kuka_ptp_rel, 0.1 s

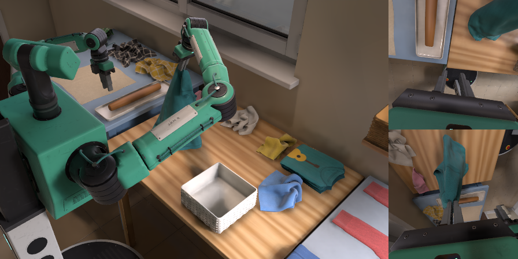R joints 106 11 -86 70 -67 81 -29, 645 86 361, -1 39 -92, -100 -1 0, 4. L joints 80 72 -60 129 104 -100 59, 420 310 260, 0 -14 -99, 0 -99 14, 30. Torso joints 569. Base. Camera -235 -946 1114, 53 58 -62, 74 -68 0

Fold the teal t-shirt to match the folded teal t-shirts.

R: PTP_REL {A1 0.95, A2 -2.02, A3 0.92, A4 -2.33, A5 0.57, A6 0.36, A7 0.26}
R: GRIP(5.9)
L: PTP_REL {A1 0.83, A2 -0.28, A3 0.17, A4 1.35, A5 0.48, A6 -1.68, A7 1.77}
